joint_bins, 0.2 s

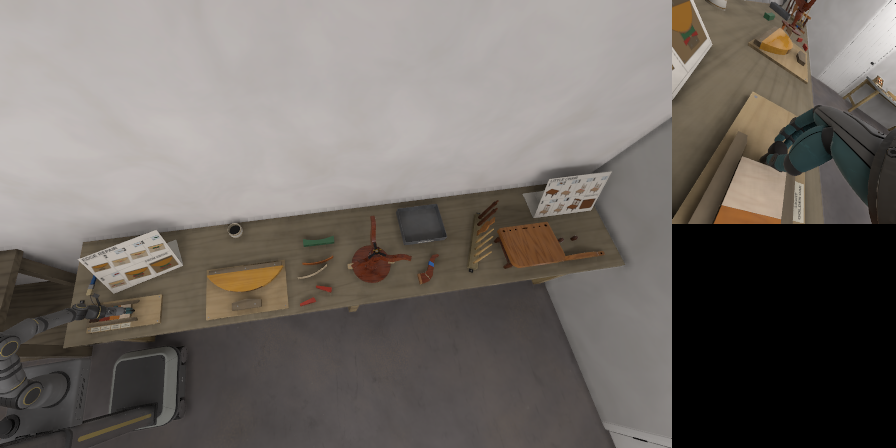R joints 19 35 -2 120 104 -36 -24, 394 -237 831, 18 -5 -98, -27 -96 0, 17, tips 13 24 104, 18 53 105, 3 53 105. Torso joints 565. Base. Camera 11 -1272 2521, 39 -7 -92, -15 -99 1

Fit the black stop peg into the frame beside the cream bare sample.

121 130 122 128 130 131 130 4 128 128 128 128 128 128 128 128 128 127 128 128 128
